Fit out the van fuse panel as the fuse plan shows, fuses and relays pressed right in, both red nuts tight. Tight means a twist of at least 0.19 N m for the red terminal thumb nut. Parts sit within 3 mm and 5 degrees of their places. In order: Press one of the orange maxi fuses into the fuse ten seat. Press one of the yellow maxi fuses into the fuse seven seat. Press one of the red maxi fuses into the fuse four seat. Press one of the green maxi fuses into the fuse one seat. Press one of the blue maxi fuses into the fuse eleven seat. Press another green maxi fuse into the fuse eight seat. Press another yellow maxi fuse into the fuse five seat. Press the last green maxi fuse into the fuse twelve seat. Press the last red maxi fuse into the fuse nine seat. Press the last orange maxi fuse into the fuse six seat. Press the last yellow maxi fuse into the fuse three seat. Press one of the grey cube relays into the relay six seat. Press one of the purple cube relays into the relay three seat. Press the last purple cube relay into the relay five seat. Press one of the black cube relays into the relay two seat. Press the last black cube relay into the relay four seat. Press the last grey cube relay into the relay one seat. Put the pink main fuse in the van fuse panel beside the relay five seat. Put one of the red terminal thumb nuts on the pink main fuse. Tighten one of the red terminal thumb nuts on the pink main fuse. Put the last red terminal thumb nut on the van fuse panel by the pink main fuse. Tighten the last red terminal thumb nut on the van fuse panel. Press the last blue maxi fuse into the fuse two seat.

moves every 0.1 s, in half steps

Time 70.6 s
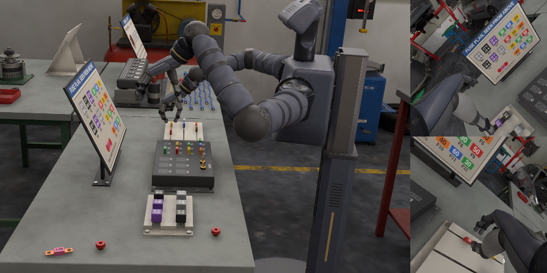C520 R472661747500600500400500495022t515528624i523565626m506565625r490540566l479539559e556603803 L472596604500600500598500483096t515512623i521394624m504394625r487393622l472396602e535594547

hold
hold
R502512500
R504526500e500502500
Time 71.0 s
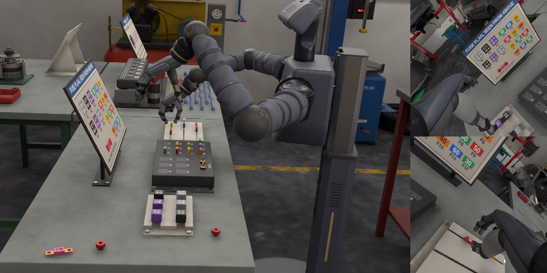C520 R472662747500600500400500495022t515528624i523565626m506565625r490540566l479539559e556604803 L472595604500600500598500483096t515512623i521394624m504394625r487393622l472396602e535594547

R504540500
R504544500500498500500t500503501i500496500m501497500
R504540500t500502499i500497499m500498499
R500524500t501507499i500495499m500496499r500500498l500500498
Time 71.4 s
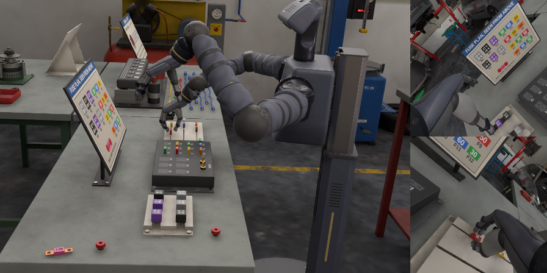C520 R473671747500600500400500494017t515530624i523562625m506563625r490540566l479539559e556606803 L472596604500600500598500483096t515512623i521394624m504394625r487393622l472396602e535593546

R500512500t500505500i500495500m500495500r500500501l500500501
R500504500t500502501m500496501r500500501
R500502500t500502501i500496501m500496501
Rt500504500i500495500m500495500
